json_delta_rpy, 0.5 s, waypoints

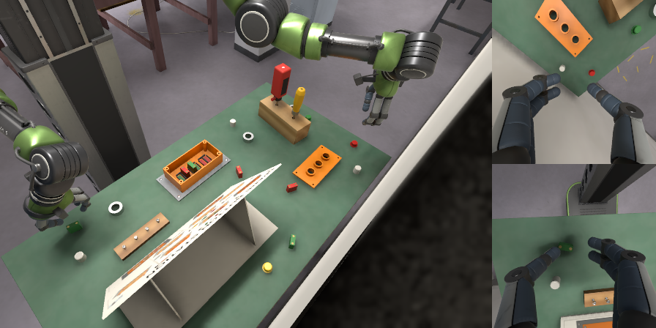R 202 -244 926, -28 10 -96, -3 99 11, 42, tips 0 -30 146, 12 29 147, -12 29 147. L 610 479 1068, 0 0 -100, -62 78 0, 40, tips 0 29 145, 12 -28 146, -12 -28 146. Base. Camera 736 -222 1604, -37 48 -79, 74 67 6

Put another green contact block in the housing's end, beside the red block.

{"right": {"position": {"x": -3.5, "y": -12.5, "z": -8.9}, "rotation": {"roll": -0.4, "pitch": 0.1, "yaw": -4.2}, "thumb": {"thumb_x": 0.0, "thumb_y": -0.5, "thumb_z": -0.1}, "index": {"index_x": 0.0, "index_y": 0.6, "index_z": 0.0}, "middle": {"middle_x": 0.0, "middle_y": 0.4, "middle_z": -0.2}}, "left": {"position": {"x": 0.6, "y": 0.2, "z": -0.5}, "thumb": {"thumb_x": 0.0, "thumb_y": -0.2, "thumb_z": -0.2}, "index": {"index_x": 0.0, "index_y": -0.3, "index_z": 0.1}, "middle": {"middle_x": 0.0, "middle_y": -0.3, "middle_z": 0.1}}, "base": {"forward": 0.2, "left": 0.1, "turn_left": 0.0}}
